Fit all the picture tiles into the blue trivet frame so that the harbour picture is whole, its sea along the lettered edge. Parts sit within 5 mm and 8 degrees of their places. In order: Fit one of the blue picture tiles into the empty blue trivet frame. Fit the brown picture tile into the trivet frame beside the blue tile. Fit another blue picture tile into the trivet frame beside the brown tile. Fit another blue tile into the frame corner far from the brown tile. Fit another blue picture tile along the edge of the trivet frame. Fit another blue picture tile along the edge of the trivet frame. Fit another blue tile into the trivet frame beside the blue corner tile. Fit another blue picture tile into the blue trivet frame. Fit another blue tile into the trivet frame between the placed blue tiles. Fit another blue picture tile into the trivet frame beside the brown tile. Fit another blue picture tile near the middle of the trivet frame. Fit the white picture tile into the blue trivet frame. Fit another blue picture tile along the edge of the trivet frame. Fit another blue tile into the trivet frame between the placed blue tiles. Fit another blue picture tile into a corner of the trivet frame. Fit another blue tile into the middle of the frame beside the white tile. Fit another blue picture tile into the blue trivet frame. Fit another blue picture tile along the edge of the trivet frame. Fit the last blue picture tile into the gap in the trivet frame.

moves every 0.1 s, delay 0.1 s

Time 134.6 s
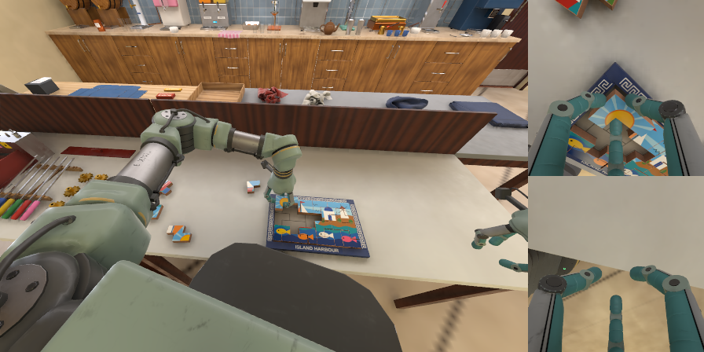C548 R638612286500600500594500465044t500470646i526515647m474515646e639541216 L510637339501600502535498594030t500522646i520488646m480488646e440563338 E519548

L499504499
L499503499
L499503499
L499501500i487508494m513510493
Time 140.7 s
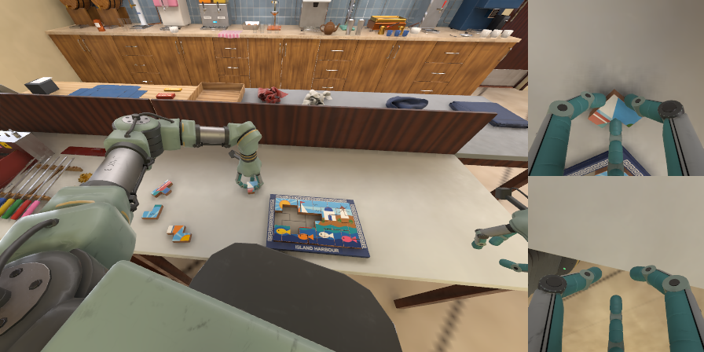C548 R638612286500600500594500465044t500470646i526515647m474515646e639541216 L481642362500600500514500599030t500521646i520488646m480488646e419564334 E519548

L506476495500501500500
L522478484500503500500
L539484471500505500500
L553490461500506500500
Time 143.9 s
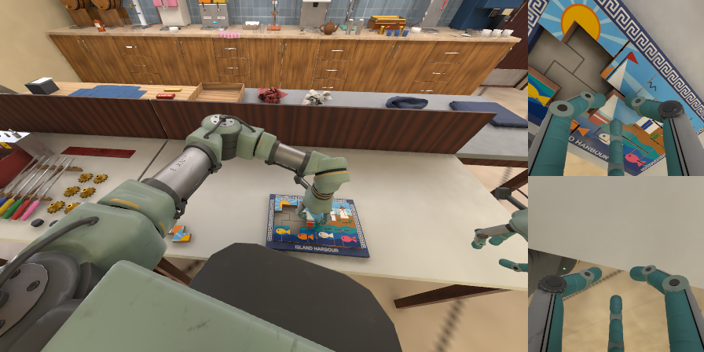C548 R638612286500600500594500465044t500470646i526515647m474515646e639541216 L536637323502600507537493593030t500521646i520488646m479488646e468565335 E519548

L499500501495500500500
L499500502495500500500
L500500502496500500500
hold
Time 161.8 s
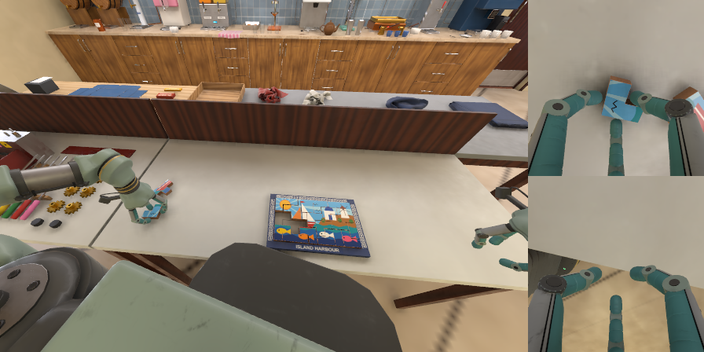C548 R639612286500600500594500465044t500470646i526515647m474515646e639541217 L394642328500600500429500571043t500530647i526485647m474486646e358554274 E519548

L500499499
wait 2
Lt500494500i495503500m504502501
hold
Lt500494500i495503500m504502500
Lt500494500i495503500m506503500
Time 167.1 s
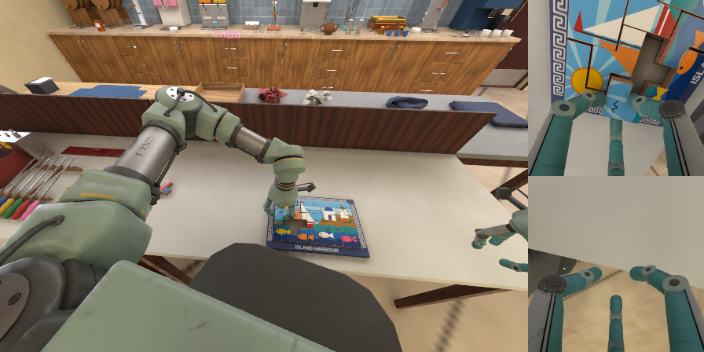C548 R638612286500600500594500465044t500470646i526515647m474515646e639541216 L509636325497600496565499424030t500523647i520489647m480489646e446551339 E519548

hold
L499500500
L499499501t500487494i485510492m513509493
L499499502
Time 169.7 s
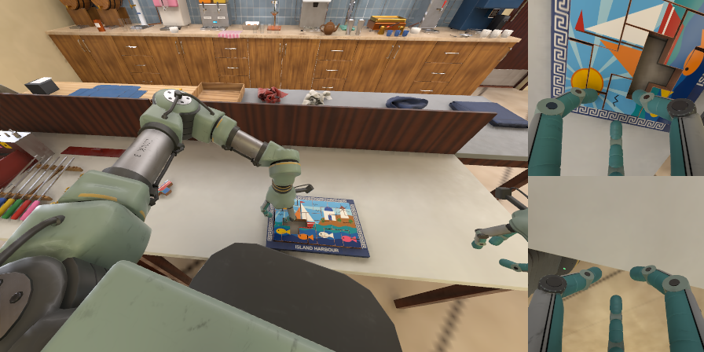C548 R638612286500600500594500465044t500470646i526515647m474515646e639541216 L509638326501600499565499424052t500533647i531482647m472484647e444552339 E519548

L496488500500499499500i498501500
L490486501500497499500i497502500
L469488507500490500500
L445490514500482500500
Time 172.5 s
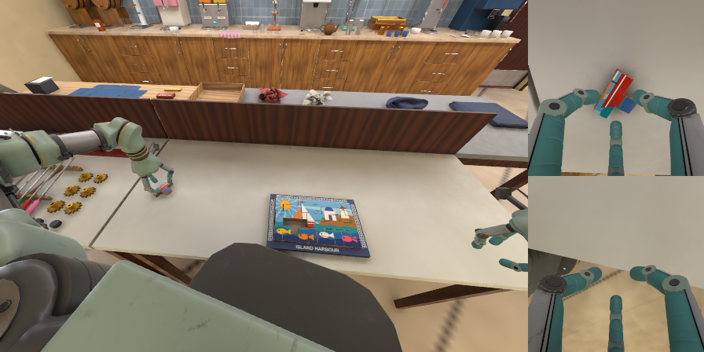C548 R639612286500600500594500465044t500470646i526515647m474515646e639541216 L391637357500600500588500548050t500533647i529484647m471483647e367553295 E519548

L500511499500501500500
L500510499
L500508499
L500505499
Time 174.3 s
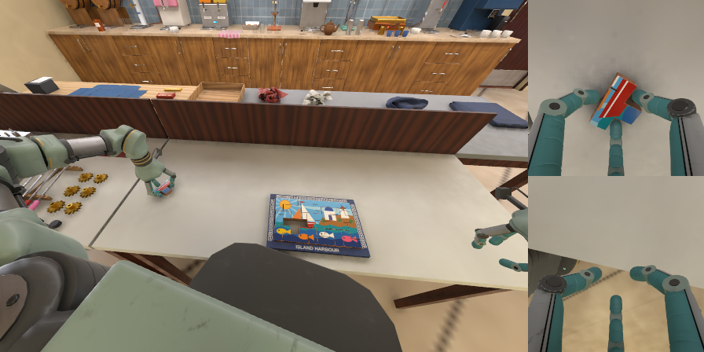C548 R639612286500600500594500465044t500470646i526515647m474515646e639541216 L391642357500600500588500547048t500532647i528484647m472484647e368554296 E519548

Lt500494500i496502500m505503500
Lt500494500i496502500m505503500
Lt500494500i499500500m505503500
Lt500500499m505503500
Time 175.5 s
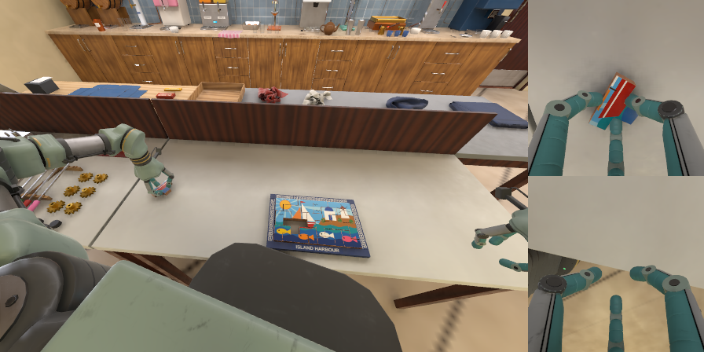C548 R639612286500600500594500465044t500470646i526515647m474515646e639541216 L391641356500600500588500547032t500522646i523485647m480489647e368554295 E519548

L530477490500507500500
L553483482500513500500t500489496i486509494m513507494e505494509
Re500499503 L571490477500517500500t500488495i484510493m515508493e512492519
L578495475500519500500t500487495
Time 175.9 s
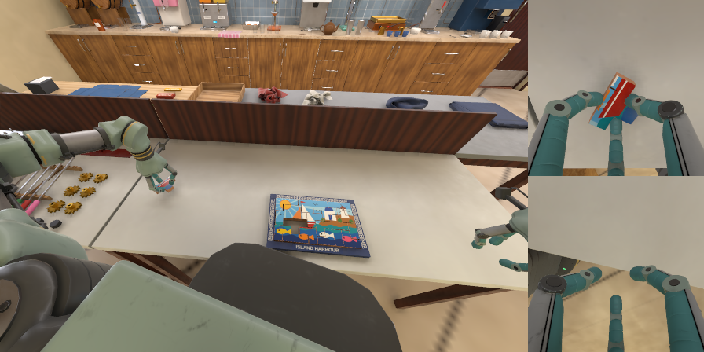C548 R639612286500600500594500465044t500470646i526515647m474515646e640541216 L401634354500600500591500541032t500522647i524486647m480489647e368553295 E519548

L580498474500520500500
L580499473500520500500
L580498474500519500500e538495543
L580499474500519500500e549495548
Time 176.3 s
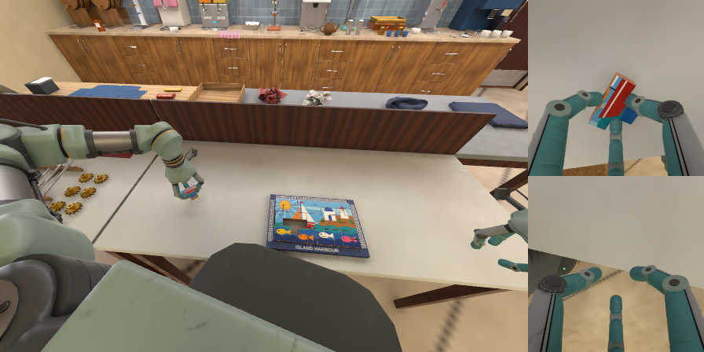C548 R639612286500600500594500465044t500470646i526515647m474515646e639541216 L429633345500600500599500517032t500522647i524486647m480489647e375551306 E519548

Re499497502 L580499474500519500500
L580498474500520499500
L579498474499520499500
L579498474499520499500
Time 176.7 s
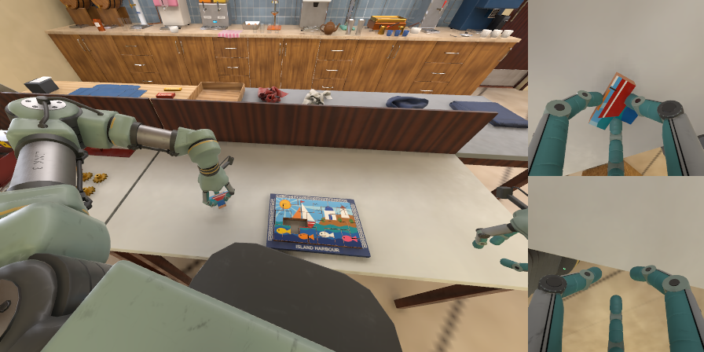C548 R639611286500600500594500465044t500470646i526515647m474515646e639540216 L458632336499600501600501493032t500522647i524486647m480489647e394548323 E519548

L579499473500519499500
L579499474500519499500
L579500474500519499500
L578500474500519500500
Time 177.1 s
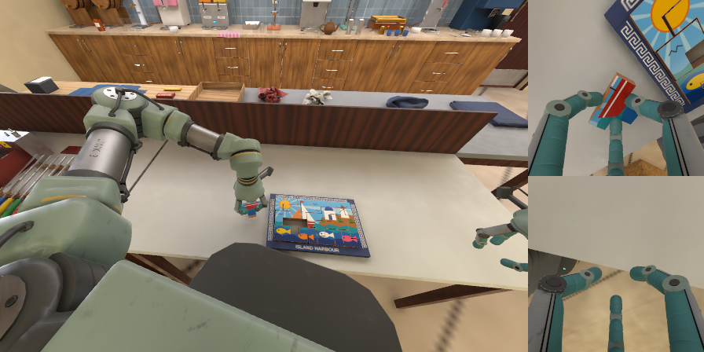C548 R638611286500600500594500465044t500470646i526515647m474515646e639540216 L487632327500600500595500469032t500522647i524486647m480489647e422549336 E519548

L574502475500518500500
L566503478500517499500
L547503484500512499500
L527503490500507499500
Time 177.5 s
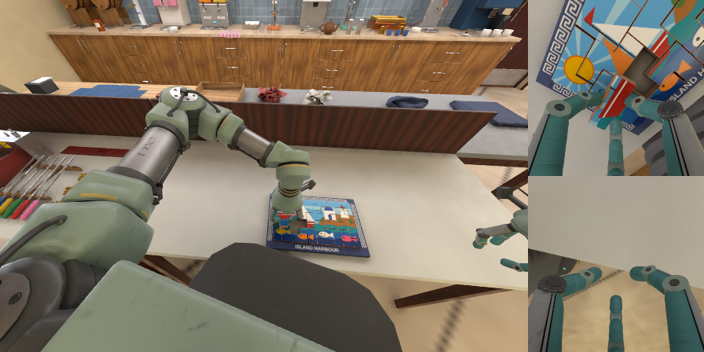C548 R638611286500600500594500465044t500470646i526515647m474515646e638540216 L514633318499600500585501448032t500522647i524486647m480489647e451551339 E519548

L510502496500503499500
hold
hold
L499498499
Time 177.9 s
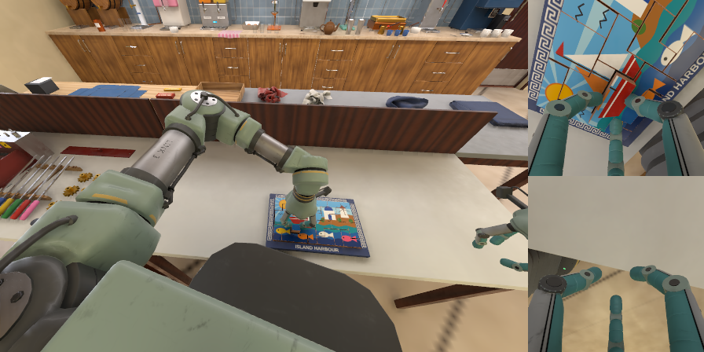C548 R638611286500600500594500465044t500470646i526515647m474515646e638540216 L522634316500600500582500442032t500522647i524486647m480489647e459552338 E519548

hold
hold
L499499499500500497500
L498500499499500495500
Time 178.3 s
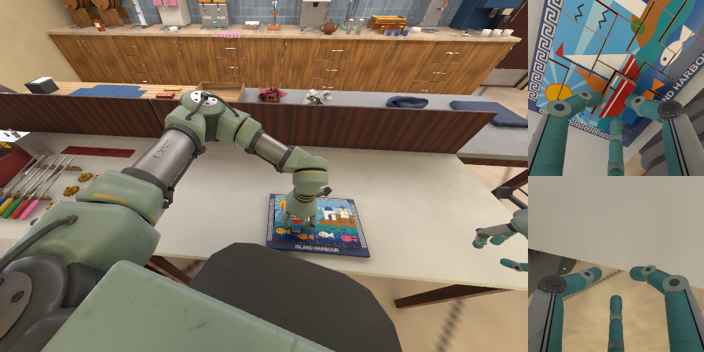C548 R638611286500600500594500465044t500470646i526515647m474515646e638540216 L522634316500600500582500442032t500522647i524486647m480489647e459552338 E519548

L497502499499500494500
L498502500499500494500
L498503500
L499503499500500497500
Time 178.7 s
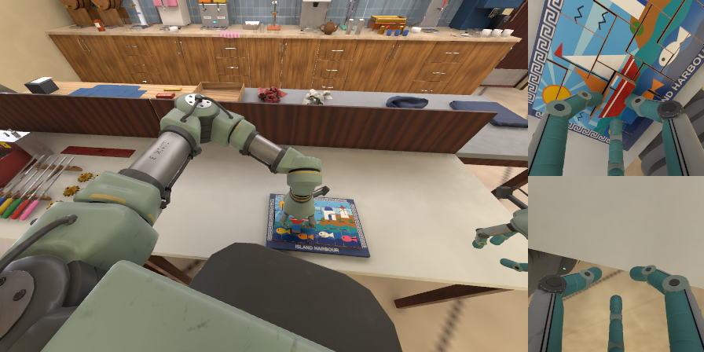C548 R638611286500600500594500465044t500470646i526515647m474515646e639540216 L522635316506600499581494442032t500522647i524486647m480489647e455554338 E519548

L498502499
hold
L497499500
L497499500
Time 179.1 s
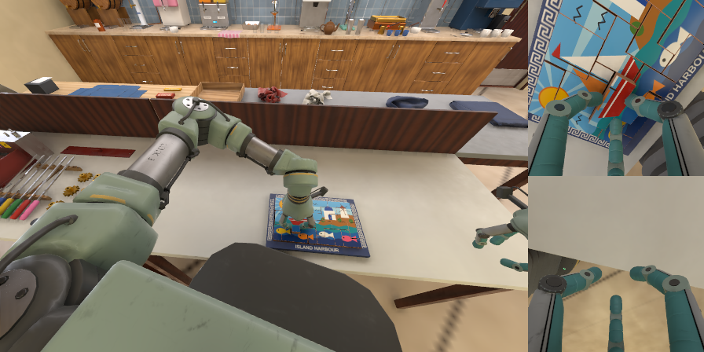C548 R638611286500600500594500465044t500470646i526515647m474515646e638540216 L522636316509600499581492442032t500522647i524486647m480489647e453556338 E519548

L497499499500500502500
L499500499500500504500
L501500499500500505500
L502500499501500505500
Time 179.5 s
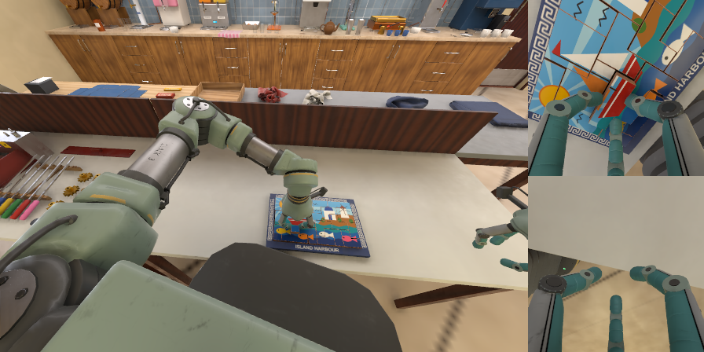C548 R638611286500600500594500465044t500470646i526515647m474515646e639540216 L521637316507600499581494442032t500522647i524486647m480489647e454555338 E519548

L500500500501500504500
hold
hold
hold
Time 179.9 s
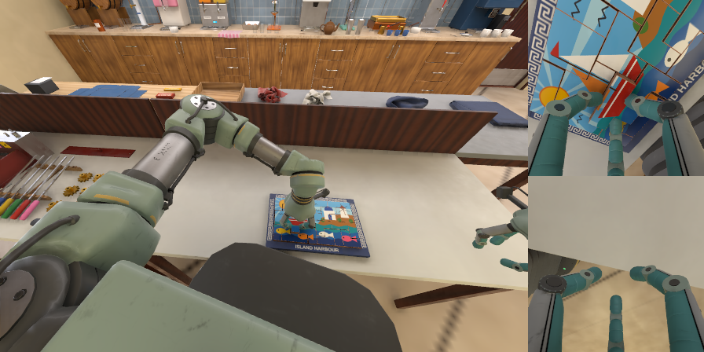C548 R638611286500600500594500465044t500470646i526515647m474515646e638540216 L522637316501600500582499442032t500521647i524486647m480488647e458555338 E519548

hold
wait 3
L499499500
L498499500
hold
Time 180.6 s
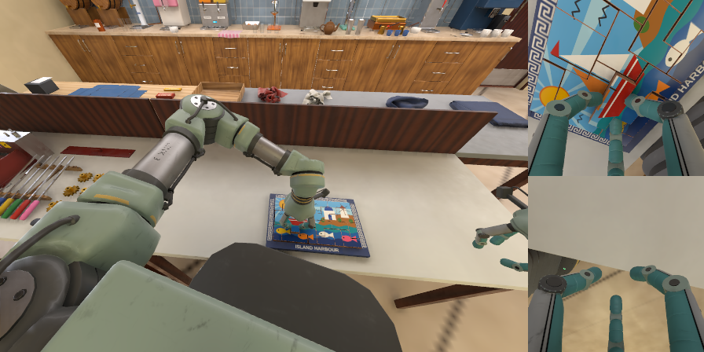C548 R638611286500600500594500465044t500470646i526515647m474515646e638540216 L522637316501600500582499442032t500521647i524486647m480489647e458555338 E519548

hold
hold
Lt501491496i487508495m512507495
Lt500497499i496503499m504502499
Lt500501500i501500500m499500500
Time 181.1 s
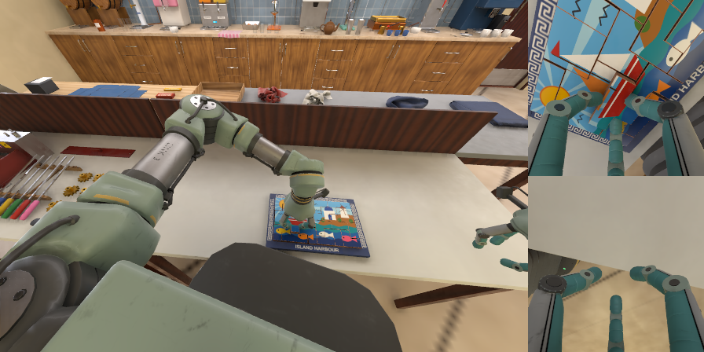C548 R638611286500600500594500465044t500470646i526515647m474515646e638540216 L521637316501600500582499442032t500522647i524486647m480489647e458555338 E519548

Lt500502500i502499500m498499500
Lt500503500i502498500m497498500
Lt500504500i503498500m496498500
Lt500509500i507496500m492495500
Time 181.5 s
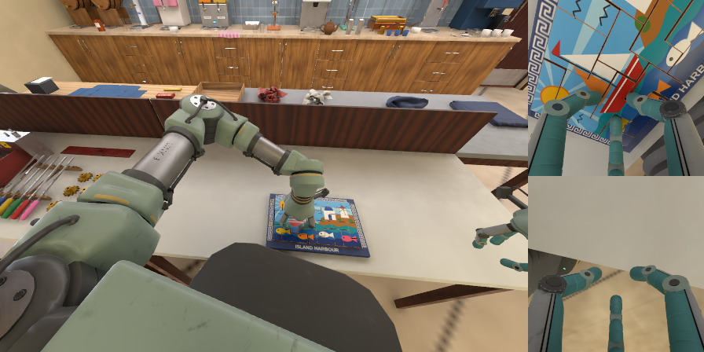C548 R638611286500600500594500465044t500470646i526515647m474515646e638540216 L521637316501600500582499442038t500525647i526484647m478487647e458554338 E519548

Li506497500
hold
Lm498499500
L499497499
L499485499
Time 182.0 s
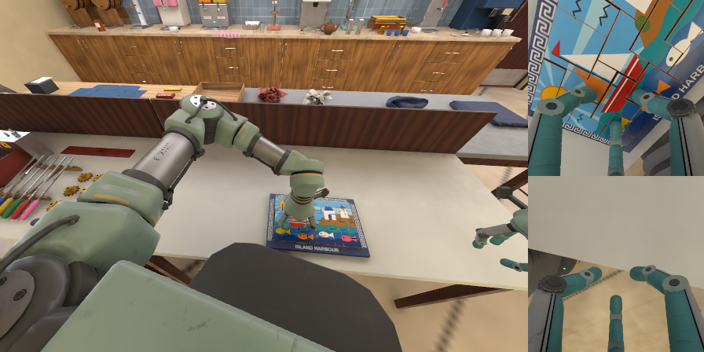C548 R638611286500600500594500465044t500470646i526515647m474515646e638540216 L521637316501600500582499442053t500533647i532481647m471483647e458554338 E519548

L498468499i500501500
L497449501500499500500i498502500
L491438503500498500500i496502500
L474444512500494500500i497502500
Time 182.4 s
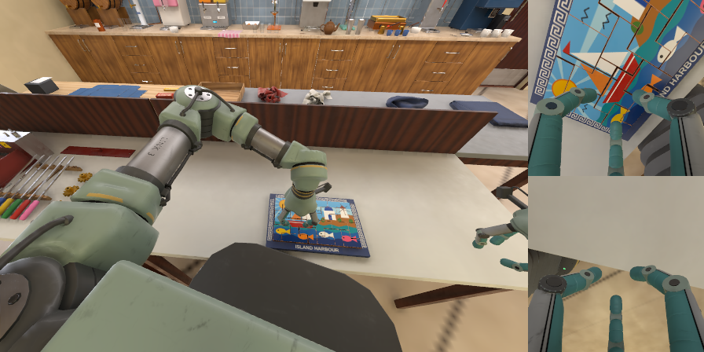C548 R638611286500600500594500465044t500470646i526515647m474515646e638540216 L521628316501600500582499443053t500533647i532482647m471483647e457548338 E519548

L454459522500489501500
L439478530500485501500
L433490533500484501500
L431497534500484501500
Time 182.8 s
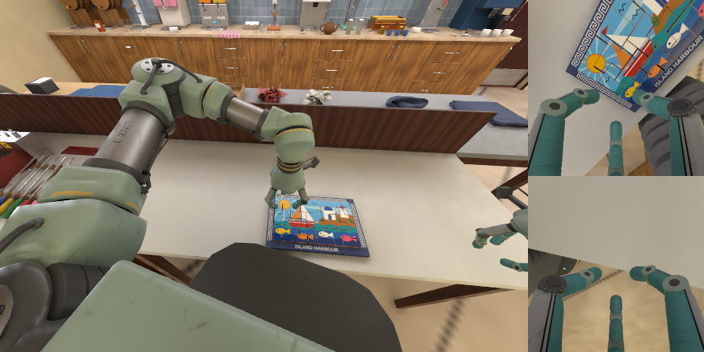C548 R638611286500600500594500465044t500470646i526515647m474515646e638540216 L508612323501600500588499452051t500533647i529483647m471483647e440537338 E519548

L433499534500484501500
L437499532500485501500
L443499528500486500500
L458499520500490500500
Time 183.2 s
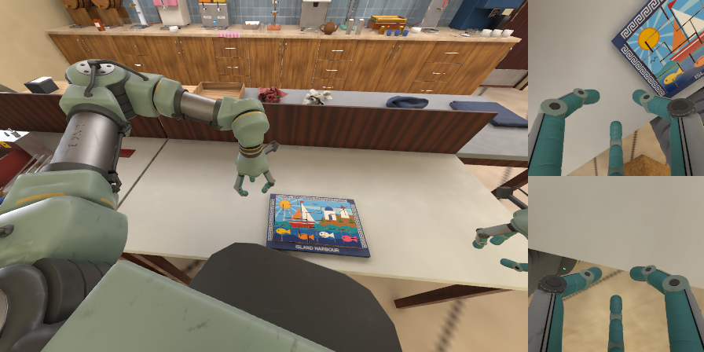C548 R638611286500600500594500465044t500470646i526515647m474515646e639540216 L484611335500600500596500471051t500533647i529484647m471483647e415537332 E519548

L474499512500494501500
L489499505
L496499501501499501500
hold
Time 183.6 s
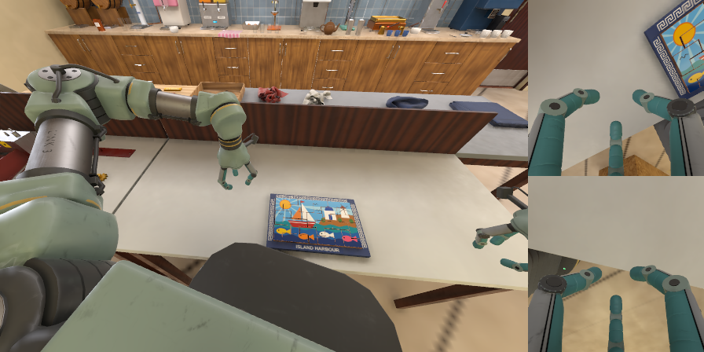C548 R639611286500600500594500465044t500470646i526515647m474515646e639540216 L473611341500600499598500480051t500533647i529484647m471483647e405537328 E519548

hold
hold
hold
hold
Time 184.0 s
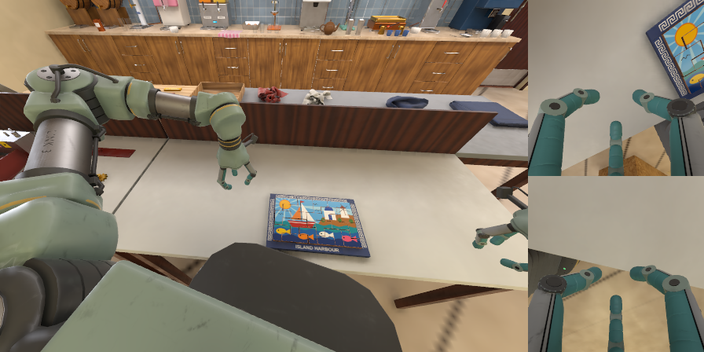C548 R638611286500600500594500465044t500470646i526515647m474515646e639540216 L473611341500600500598500481051t500533647i529484647m471483647e405537328 E519548

hold
hold
hold
hold
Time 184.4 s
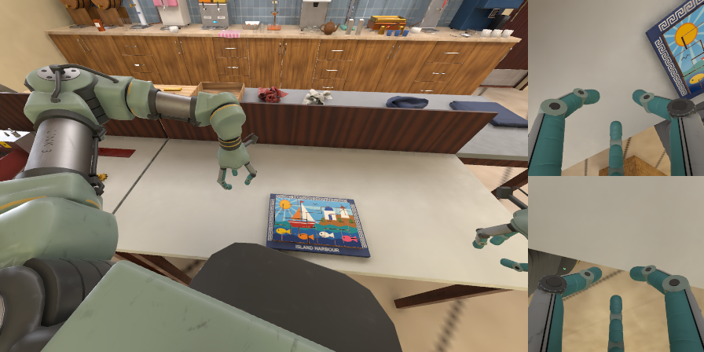C548 R638611286500600500594500465044t500470646i526515647m474515646e639540216 L473611341500600500598500480051t500533647i529484647m471483647e405537328 E519548

hold
hold
hold
hold
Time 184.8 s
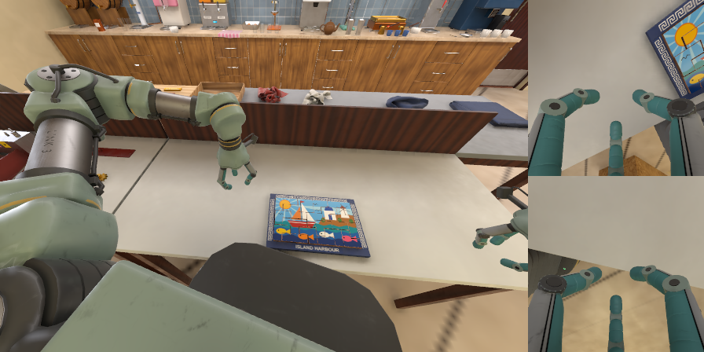C548 R638611286500600500594500465044t500470646i526515647m474515646e639540216 L473611341500600500598500480051t500533647i529484647m471483647e405537328 E519548

done
